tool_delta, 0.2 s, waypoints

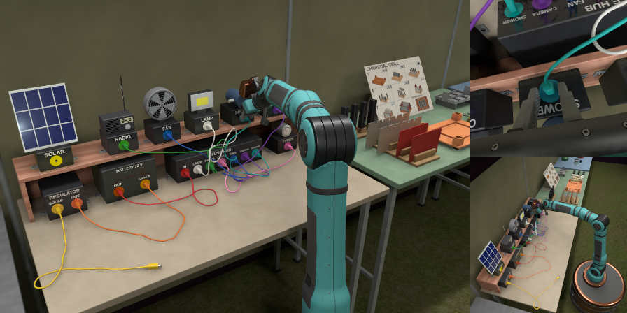R 41 614 1591, -38 68 62, -85 0 -52, 28. Base. Camera 819, 0 45 89, 100 1 0

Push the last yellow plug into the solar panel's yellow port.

R503501484501500500500 B500500500
